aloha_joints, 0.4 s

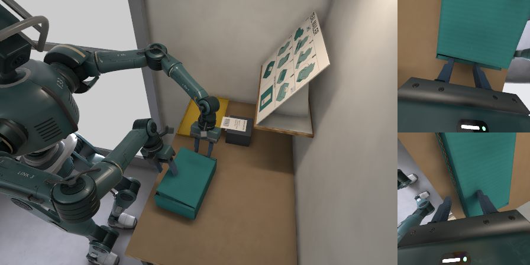R joints 90 10 -101 96 -109 82 11, 453 18 898, 28 -6 -96, 94 -19 29, 61. L joints 92 28 -110 67 -66 67 -69, 564 144 884, -5 -26 -96, -98 19 0, 45. Torso joints 386. Base. Camera 677 -464 1637, -15 68 -72, 98 21 0
[1.607, 0.488, -1.912, 1.167, -1.150, 1.175, -1.197, 0.41, 1.562, 0.172, -1.765, 1.683, -1.895, 1.426, 0.192, 0.55, 0.386, 0.000, 0.000, 0.000]

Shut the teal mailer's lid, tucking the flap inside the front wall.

[1.597, 0.483, -1.917, 1.160, -1.152, 1.174, -1.200, 0.41, 1.509, 0.180, -1.736, 1.593, -1.783, 1.402, 0.077, 0.55, 0.386, 0.000, 0.000, 0.000]
